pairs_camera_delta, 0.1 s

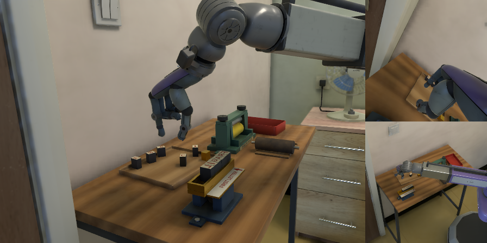R -23 20 576, 8 96 28, -82 -10 57, 16, tips 15 23 122, 15 72 123, 6 36 86, -8 31 75, -18 32 67. Base. Camera 285, -4 -97 -24

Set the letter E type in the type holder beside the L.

position x=-36 y=-6 z=+48 rotation rx=+1.5 ry=+1.5 rz=-0.2 grip=-1 thumb thumb_x=+0 thumb_y=+0 thumb_z=+0 index index_x=+0 index_y=+0 index_z=+1 middle middle_x=+0 middle_y=+1 middle_z=+1 ring ring_x=-1 ring_y=+1 ring_z=+2 little little_x=+0 little_y=+1 little_z=+2 | base forward=+0 left=+0 turn_left=+0.0
